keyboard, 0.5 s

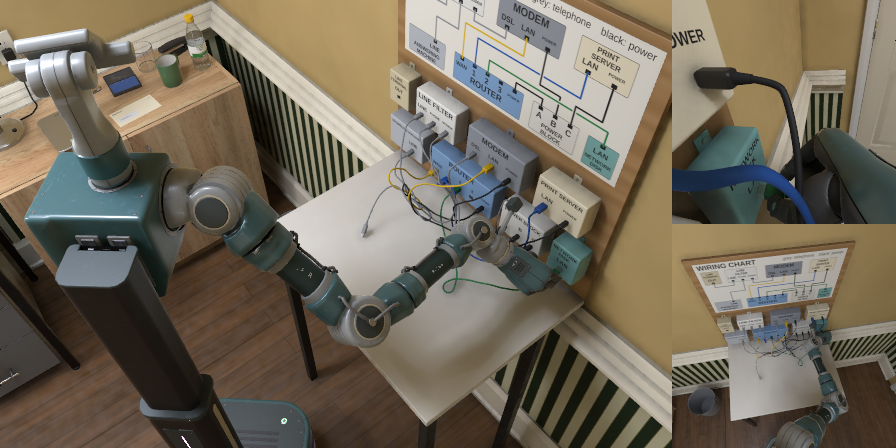R 392 1132 784, 62 72 30, 51 -7 -86, 3, tips 16 33 124, 16 57 125, 7 45 63, -10 43 56, -22 42 51. Base. Camera 1248, -6 76 65, 100 8 0

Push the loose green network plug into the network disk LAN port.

> d1 f1 w2 i4 e2 l5 x3
